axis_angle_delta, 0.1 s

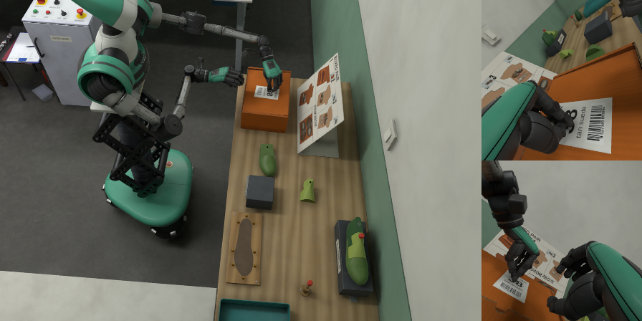R 488 98 201, 80 -4 -60, 60 -4 80, 38, tips 15 20 125, 21 73 125, 4 73 125, -13 74 122, -28 76 109. L 642 142 128, 12 -24 -96, -40 88 -27, 0, tips 12 -45 118, 23 -45 124, 3 -52 125, -13 -51 121, -27 -53 109. Base. Camera 529 -1246 1513, 0 57 -82, 100 6 4

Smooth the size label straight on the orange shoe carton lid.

right position: -1.1 -4.4 1.0; rotation: 0.03 0.99 -0.16 1.9; gripper: 3.8; thumb: 0.0 -0.1 0.0; index: 0.0 0.0 0.0; middle: 0.0 0.0 0.0; ring: 0.0 0.0 0.0; little: 0.0 0.0 0.0
left position: -0.1 0.2 -0.7; rotation: 0.49 0.85 0.19 0.7; gripper: 0.0; thumb: 0.0 0.3 0.1; index: 0.2 -0.6 0.2; middle: 0.0 0.2 0.0
base: 0.0 0.0 0.0
